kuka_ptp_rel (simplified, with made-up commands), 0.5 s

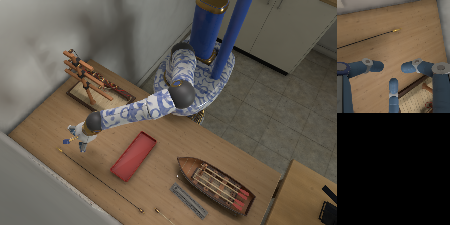R joints -34 62 -67 99 51 38 93, 581 -192 139, 18 -45 -87, -76 -63 17, 33, tips 0 -29 133, 20 12 133, -19 11 133. Torso joints 591. Base. Camera 730 310 1152, -42 -22 -88, -55 84 6

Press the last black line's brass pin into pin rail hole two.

PTP_REL {A1 4.88, A2 3.78, A3 2.39, A4 -6.32, A5 0.83, A6 0.43, A7 1.05}
GRIP(19.8)
SET_thumb({thumb_x 0.0, thumb_y 5.4, thumb_z -1.7})
SET_index({index_x -4.6, index_y -2.9, index_z -2.1})
SET_middle({middle_x 2.8, middle_y -1.8, middle_z -2.0})
